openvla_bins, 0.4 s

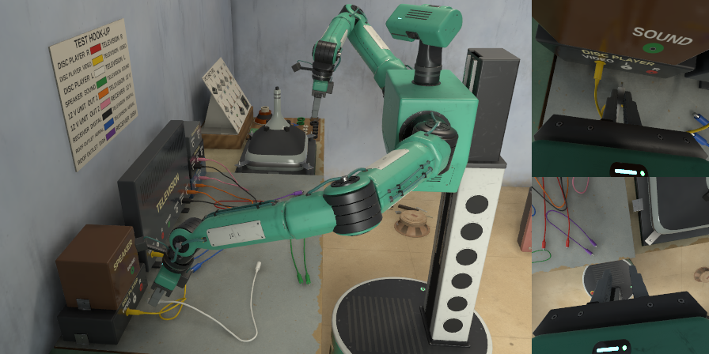R 171 -226 1663, -12 88 45, 11 -44 89, 30. L -267 293 1151, -47 77 44, 11 -44 89, 11. Base. Camera 809, -2 -90 -44

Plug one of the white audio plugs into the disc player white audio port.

128 128 128 128 128 128 69 115 126 130 130 128 128 1 128 128 128
